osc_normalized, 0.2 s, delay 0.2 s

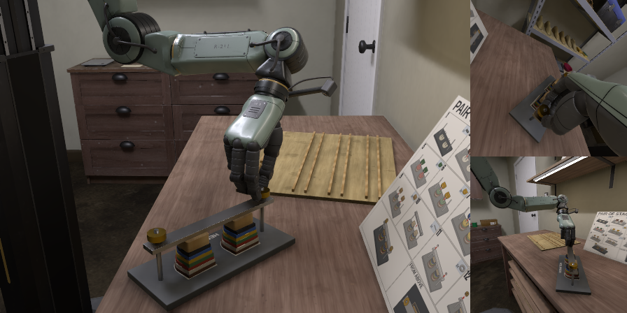R 558 -177 103, 0 0 -100, -36 -93 0, 13, tips 16 39 148, 30 77 150, 7 66 147, -14 51 67. Base. Camera 737 -925 452, -27 90 -35, 96 28 -2

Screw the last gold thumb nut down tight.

[-0.002, -0.001, 0.000, 0.000, 0.007, -0.019, 1.00, 0.000, 0.000, 0.000, 0.000, 0.000, 0.000, 0.006, 0.007, 0.004, 0.000, 0.000, 0.000, 0.000, 0.000, 0.000]
